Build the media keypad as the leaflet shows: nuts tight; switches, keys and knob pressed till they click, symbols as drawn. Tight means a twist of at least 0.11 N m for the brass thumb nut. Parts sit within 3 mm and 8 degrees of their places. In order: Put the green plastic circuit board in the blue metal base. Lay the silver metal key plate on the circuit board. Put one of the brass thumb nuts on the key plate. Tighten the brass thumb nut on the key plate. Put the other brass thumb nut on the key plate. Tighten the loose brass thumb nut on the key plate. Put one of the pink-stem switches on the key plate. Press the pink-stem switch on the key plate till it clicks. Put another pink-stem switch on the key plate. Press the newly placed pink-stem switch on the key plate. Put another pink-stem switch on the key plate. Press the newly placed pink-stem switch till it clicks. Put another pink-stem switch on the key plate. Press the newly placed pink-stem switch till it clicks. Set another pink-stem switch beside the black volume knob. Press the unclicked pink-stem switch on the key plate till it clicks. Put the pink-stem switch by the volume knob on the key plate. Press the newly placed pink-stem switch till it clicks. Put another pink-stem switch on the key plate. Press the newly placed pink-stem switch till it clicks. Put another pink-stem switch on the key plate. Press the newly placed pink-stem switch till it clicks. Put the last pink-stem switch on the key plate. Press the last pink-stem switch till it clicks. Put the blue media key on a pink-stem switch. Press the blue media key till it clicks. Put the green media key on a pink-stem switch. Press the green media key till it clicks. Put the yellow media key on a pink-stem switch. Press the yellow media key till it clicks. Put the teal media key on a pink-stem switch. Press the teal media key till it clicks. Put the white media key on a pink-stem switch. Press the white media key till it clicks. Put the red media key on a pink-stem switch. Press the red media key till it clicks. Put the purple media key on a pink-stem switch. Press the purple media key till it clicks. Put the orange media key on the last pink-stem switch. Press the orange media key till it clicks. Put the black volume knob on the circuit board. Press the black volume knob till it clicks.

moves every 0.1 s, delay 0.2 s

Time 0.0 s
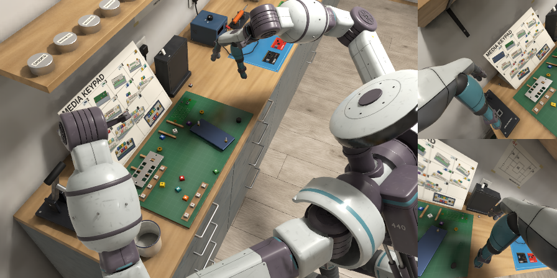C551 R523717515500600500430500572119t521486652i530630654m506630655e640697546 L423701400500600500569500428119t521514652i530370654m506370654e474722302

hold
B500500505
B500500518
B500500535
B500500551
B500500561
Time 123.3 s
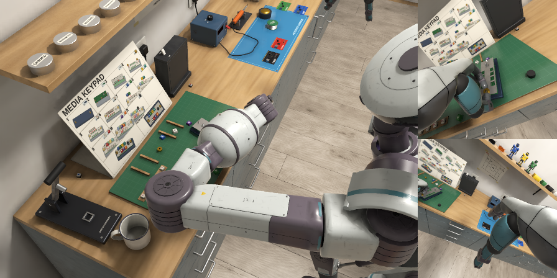C551 R625674537500600500414500552119t521486652i530630654m506630655e748655483 L521765467500600500592500460004t524459634i527424635m509446592e482696361

L499500501500536499500m500500496e492486464
L498500501501540499500t501495498i501505498m500500496
L499500501501541499500t500495498m500500496e495483465
L499499501501541499500i500504499m500500496
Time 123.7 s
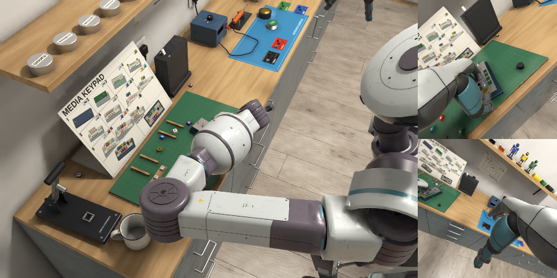C551 R625674537500600500414500551119t521486652i530630654m506630655e748655483 L521765468500600499571500429003t525459633i527426634m509446589e479691352

L499499501501540499500m500500496e498476480
L499500501501536498500m500500496
L499499501501532498500i501505498m500500496e500470498
L499500501500529498500e501468506
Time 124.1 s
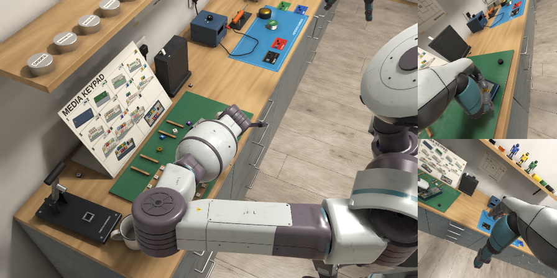C551 R625674537500600500414500552119t521486652i530630654m506630655e748655483 L521765468498600499518499402002t525458633i527426635m509445584e478682341

L499500502500527499500t500495499m500499498
L500499502500525499500
L500499501500524499500e500505504
L500500501500526499500
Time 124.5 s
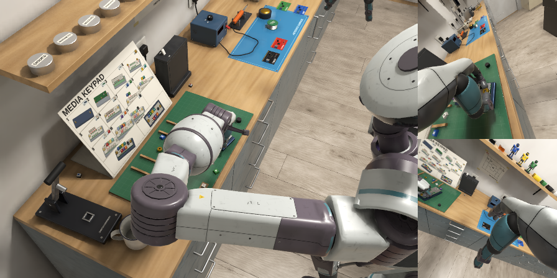C551 R625674537500600500414500552119t521486652i530630654m506630655e748655483 L521765468499600499474499403002t525458633i527426635m509445580e478671343

L501500502500528499500e500528508
L502501501500531499500
L502500501499535499500e502530519
L502501501499539499500
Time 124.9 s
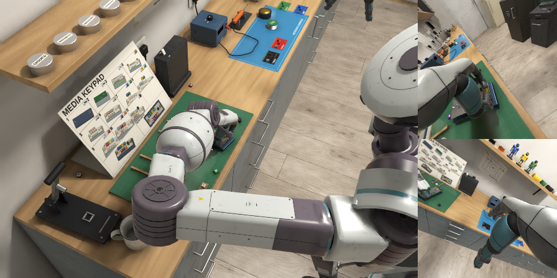C551 R625674537500600500414500552119t521486652i530630654m506630655e748654483 L521765469499600500440500420002t525458633i527426635m509444579e478678345

L502500501499541499500e506518534
L502500501499541500500
L503500501499541500500e510506542
L503500500499541500500
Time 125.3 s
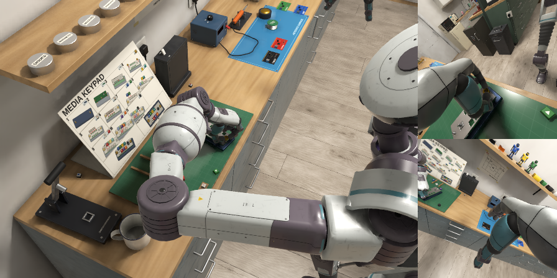C551 R624674537500600500414500552119t521486652i530630654m506630655e748655483 L521765469500600501407500464002t524458633i527426635m509444579e479689355

L503500500499541500500e513499543
L503500500498541501500
L503500499498541501500e514493539
L503500499499539501500
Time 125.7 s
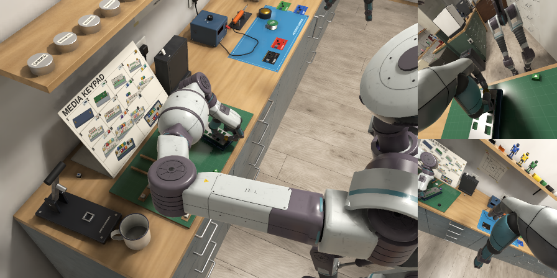C551 R624674537500600500414500552119t521486652i530630654m506630655e748654483 L522765469501600502403500524003t524458633i527426635m509444579e484691371

L502500499499532501500
L502500499499523501500e508493518
L502500499499512501500
hold
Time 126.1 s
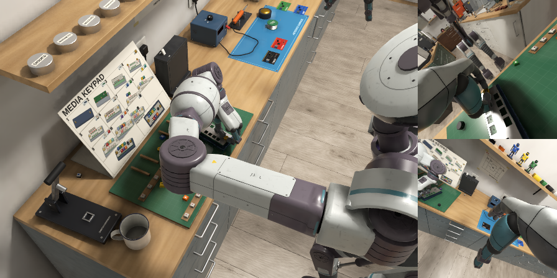C551 R625674537500600500414500552119t521486652i530630654m506630655e748655483 L522765469501600501429500571003t525459633i527426635m509444579e489689384

hold
Lm500500499
Lt500497499i500502499
Lt500501500i500500501m500500501
Li500499500m500500501
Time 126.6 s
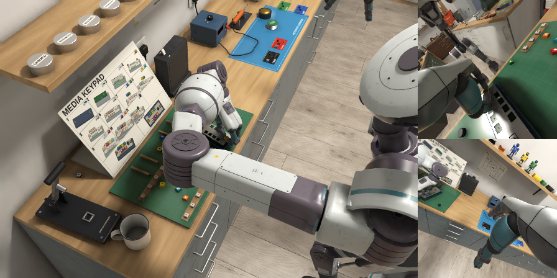C551 R624674537500600500414500552119t521486652i530630654m506630655e748655483 L522765469500600500437500578003t525459633i527427635m509444579e490688387

Lt500501500
Li500499499
Lt500501500i500498500
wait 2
L500500500500493500500
L500500501500482500500
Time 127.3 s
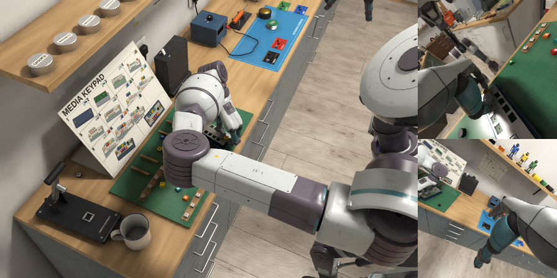C551 R625674537500600500414500552119t521486652i530630654m506630655e748655483 L523765468500600500437500578007t525462634i527424635m509444579e490688387

L499500501500468500500t500500499e490505477
L498500500500456500500
L497500500501448500500e483505453
L497500499501446500500t500499500e483501446
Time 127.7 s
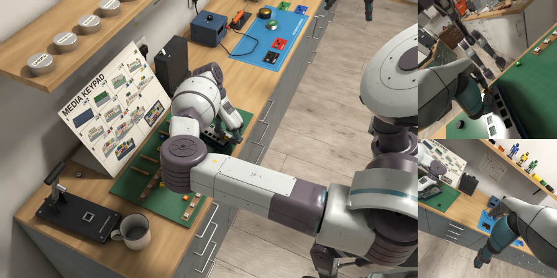C551 R625674537500600500414500552119t521486652i530630654m506630655e748655483 L523765469500600499419500559008t525462634i527424635m509444579e488689382

L497499499502446499500e484496444
L498500500502446499500i500499500m500501505
L498499500502450499500m500501507e490486451
L499499499502456499500i499499500
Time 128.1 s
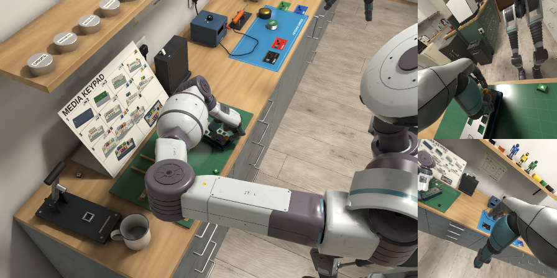C551 R624674537500600500414500552119t521486652i530630654m506630655e748655483 L521765469499600499401498485007t525462633i527424635m509444579e481689362

L499499499502461500500e496472472
L500500499502467500500m500500502
L499499499502472500500i500499501m500500502e500466489
L499500499502475500500m500500502
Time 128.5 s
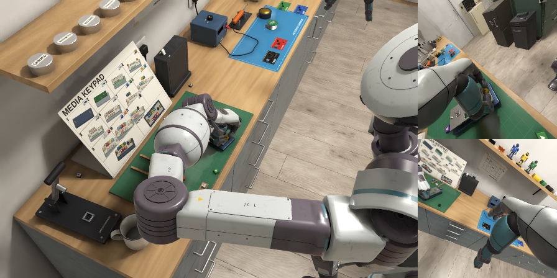C551 R625674537500600500414500552119t521486652i530630654m506630655e748655483 L521765469499600498433498426007t525461633i526423634m509445586e478680347

L500500499501477500500e502474498
L501500498501477500500e500498494
L501500499501475500500e497524486
L500500499500473501500m500500501e496545483
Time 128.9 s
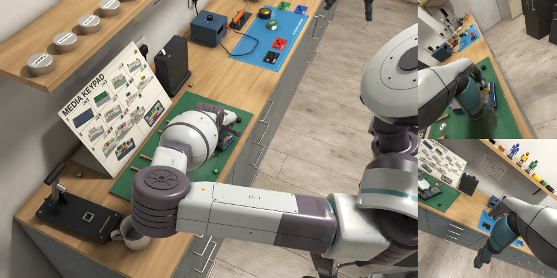C551 R625674537500600500414500552119t521486652i530630654m506630655e748654483 L521765469500600499466499406007t525462633i527423635m509445588e479667345

L498500499500473501500e498545488
L498501499500471501500m500500502
L500500499500464501500
L501500499500459502500e503524519
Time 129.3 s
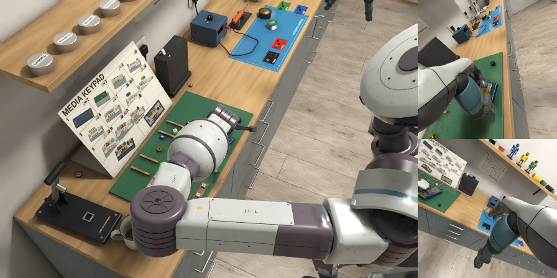C551 R624674537500600500414500551119t521486652i530630654m506630655e748655483 L521765468501600499504499400007t525462633i527423635m509446589e478681339

L501500499500454502500
L501500499500449502500e507521544
L502501499499454502500m500500501e508513547
L501500500498465502500m500500502e508502542
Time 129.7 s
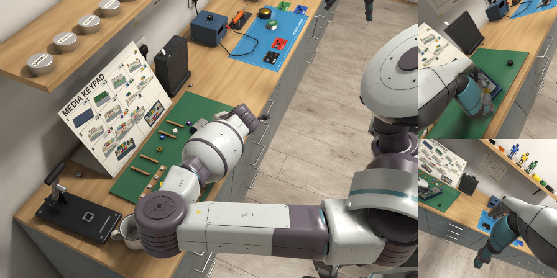C551 R625674537500600500414500552119t521486652i530630654m506630655e748655483 L520765468502600500559499419007t525462633i526422635m509446590e479692345

L501500499498479502500
L501500499
hold
hold
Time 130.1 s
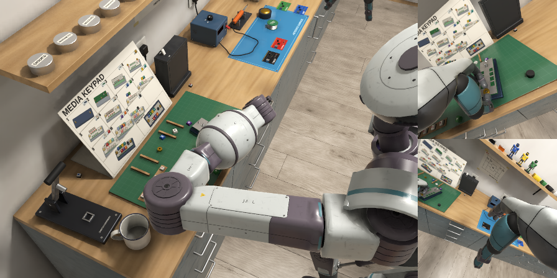C551 R625674537500600500414500552119t521486652i530630654m506630655e748654483 L521765467501600501592500460007t525462633i526422635m509446592e481696360

Lt500499500i500501500m500500501
Lt499496500i500504500
Lt499495500i500505500
L500500500500502500500t500499500i501505500
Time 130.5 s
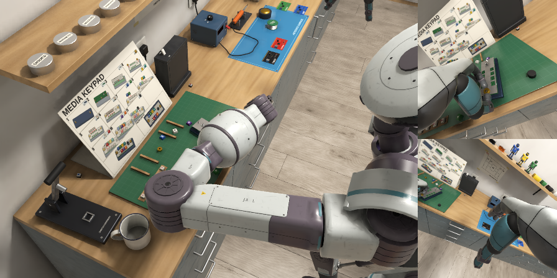C551 R625674537500600500414500552119t521486652i530630654m506630655e748654483 L521765467500600500592500461007t525461633i526422635m509446592e482696361

L499500500500509500500i500501499m500500499
L499501500500517500500t501498498i501503498m500500497e495491483
L500501501500527499500t501494497i501504497m500501496
L500500501500536499500m500500496e493485466
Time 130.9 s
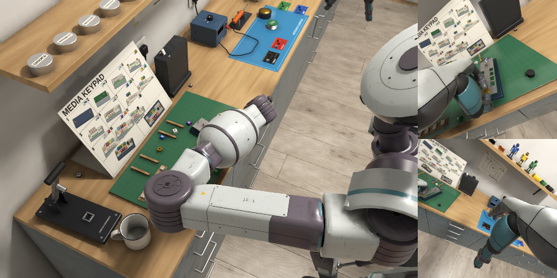C551 R625674537500600500414500552119t521486652i530630654m506630655e748655483 L521765467500600500590500456004t524460634i527425636m509446593e481695360

L499500501501540499500i500505498m500500496
L499500501501541499500m500500496e495483465
L499500501501541499500i501505498m500500496
L499500501501540499500m500500496e498476481
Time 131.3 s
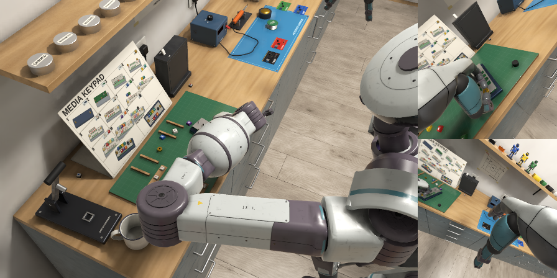C551 R625674537500600500414500552119t521486652i530630654m506630655e748655483 L521765468499600499559499419003t525459633i527426635m509446588e479689348

L499500501501536498500
L500500501500532498500m500500496e500469499
L500500501500529498500e502468508
L500499501500526499500
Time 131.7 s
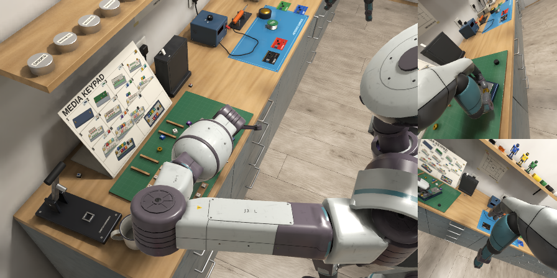C551 R625674537500600500414500552119t521486652i530630654m506630655e748655483 L521765468499600499505499400002t525458632i527426635m509446583e478679340

L500499501500525499500m500499498
L500500501500525499500
L501500502500527499500e498541499
L501500501500529499500e500556502
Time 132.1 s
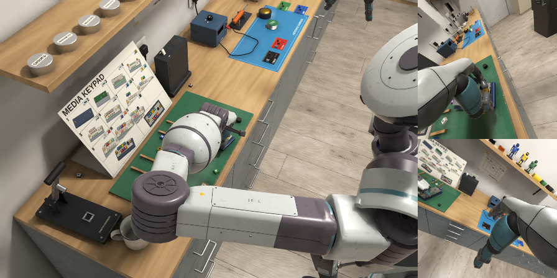C551 R625674537500600500414500552119t521486652i530630654m506630655e748654483 L521765468499600499465499406002t525458632i527426635m509445580e478670343

L501500501500532499500
L501500501499536499500
L502500501499540499500e506520533
L502500501499541500500
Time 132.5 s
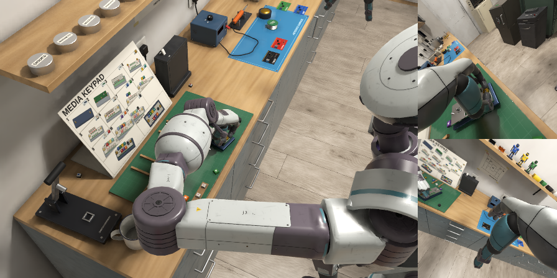C551 R624674537500600500414500552119t521486652i530630654m506630655e748655483 L521765469499600501429500430003t525458632i527426635m509445579e478688345

L502500501499541500500e508506541
L502500500498540500500
L503500500498540501500e511499544
L503500500498541501500
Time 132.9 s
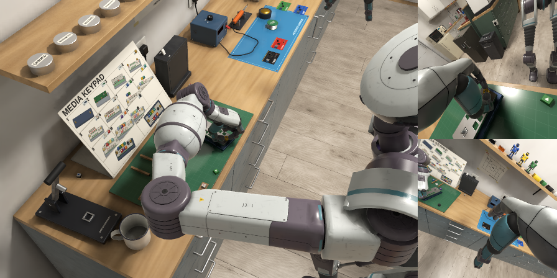C551 R624674537500600500414500552119t521486652i530630654m506630655e748654483 L521765469500600502402501482003t525459633i527426635m509445579e481695359

L502500499498541501500e513491541
L502500499498541501500e514483541
L502499499499538502500
L502500499499530502500e510490525
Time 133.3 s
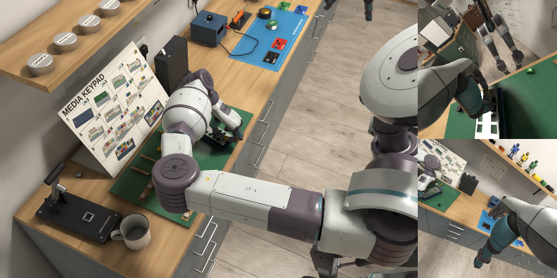C551 R624674537500600500414500552119t521486652i530630654m506630655e748655483 L522765469501600501409501541003t525459633i527427635m509445579e486694375

L501500499499520501500
L501500499499510501500
L501500499499503502500
hold
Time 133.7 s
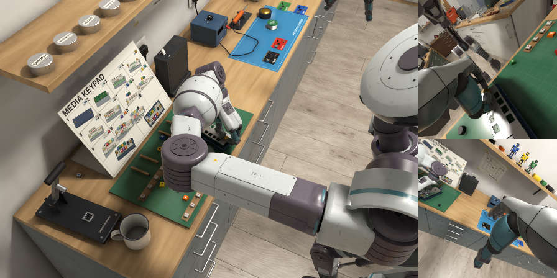C551 R625674537500600500414500551119t521486652i530630654m506630655e748655483 L522765469501600501435500576003t526459633i527427635m509445579e489690386

hold
Lt499497499i500502499
Lt500499500i500501500
Lt500501500i500499500
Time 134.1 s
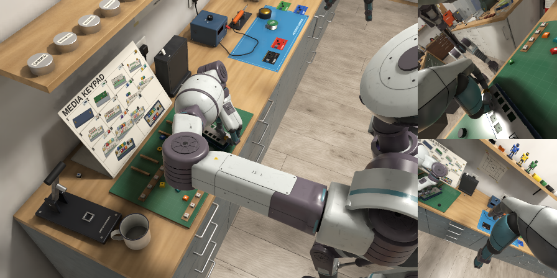C551 R624674537500600500414500552119t521486652i530630654m506630655e748655483 L522765469500600500437500578004t526460633i527427635m509445579e490690387

hold
Lt500501500i500499500
L500500500i500498500
Lt500501500
hold
L500500500500497500500t499501499
L500500500500488500500
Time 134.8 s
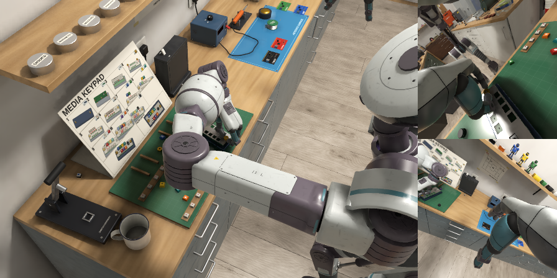C551 R625674537500600500414500552119t521486652i530630654m506630655e748655483 L523765468500600500437500578007t527462633i527424635m509445579e490690387

L499500500500478500500e493503485
L498500501500468500500
L498500501500460500500e488505469
L498500500501457500500t500500501i500499500m500501503
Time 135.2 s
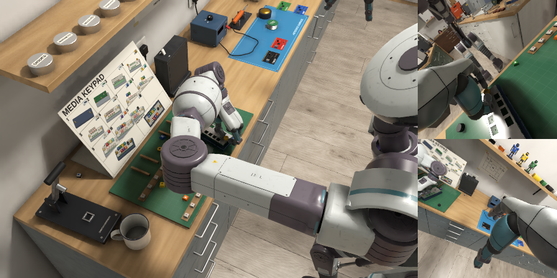C551 R625674537500600500414500552119t521486652i530630654m506630655e748655483 L523765469500600500425500566008t526463632i527424635m509445579e488691384

L499500500501460499500t499499501m500501506e487503460
L499501499501469499500i499498500m500500507
L499500500501479499500m500500508
L500500501501489499500m500500507
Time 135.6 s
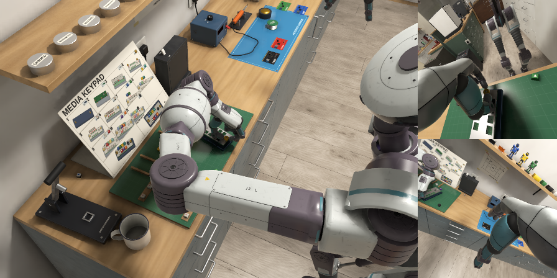C551 R624674537500600500414500551119t521486652i530630654m506630655e748655483 L522765469499600499401499513008t526463633i527423635m509446582e483692370

Lm500500506
hold
Lt499500500
hold
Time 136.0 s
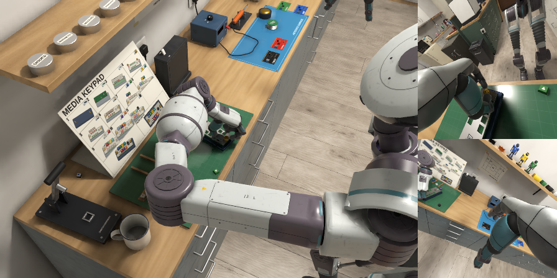C551 R625674537500600500414500552119t521486652i530630654m506630655e748655483 L522765469500600499400500493008t525462633i526422635m509446591e482693364

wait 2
L499500500t500497500i500502500
Lt500495500i500505500
L499501501500501500500
Lt500501500i500505500
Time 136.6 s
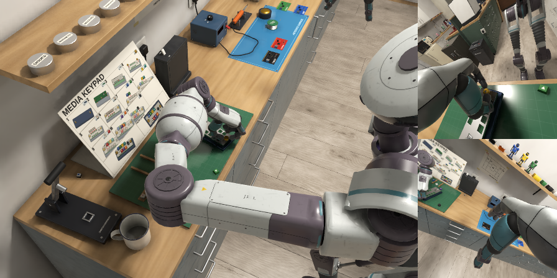C551 R625674537500600500414500552119t521486652i530630654m506630655e748655483 L522765469500600500400500493007t524461633i526423635m509445592e482693363

Lt500500499i500501499
L500500500500501500500t501496498i501504498m500500498
L500500500500505500500t501491496i501507496m500501496
L500500500500510500500t501490496i502508496e502496509
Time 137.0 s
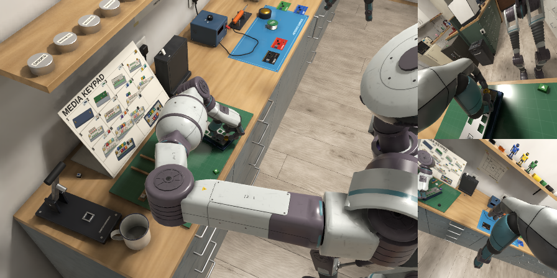C551 R625674537500600500414500552119t521486652i530630654m506630655e748655483 L522765469500600500400500494004t524460633i527426635m509445592e482693364

L501500500500517500500t501490496i502509496m500500496
L501500500500523500500m500500496
L501500500500525500500m500500496e508499525
L501500499500526501500m500500496
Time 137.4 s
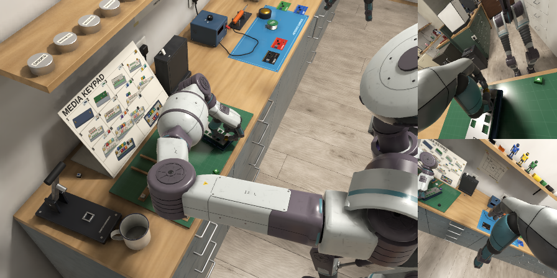C551 R625674537500600500414500552119t521486652i530630654m506630655e748655483 L522765469500600500401500513001t525458632i527426635m509446588e483693368

L501500499499526501500m500500496
L501500499499526501500e509495524
L501500499499526501500m500500496
L501500499499525500500
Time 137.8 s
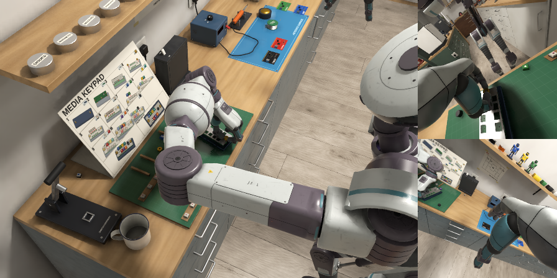C551 R625674537500600500414500552119t521486652i530630654m506630655e748654483 L522765469501600501413500549001t525458633i527426635m509446582e486693378

L501500499499520500500e507494517
L501500499500514501500i501510495m500498499
L500500499500508501500
hold
